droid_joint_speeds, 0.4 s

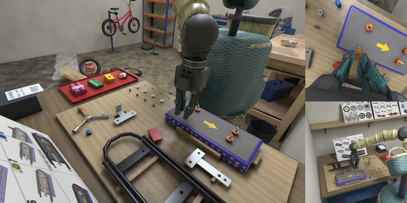R joints 148 -2 49 95 -24 -64 44, 624 186 109, -1 0 -100, -21 98 0, 19. Torso joints 404. Camera 978 428 415, -55 -62 -56, -77 64 5

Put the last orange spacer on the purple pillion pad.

[0.00, 0.00, 0.00, 0.01, 0.00, 0.01, 0.00, 0.87, 0.000]
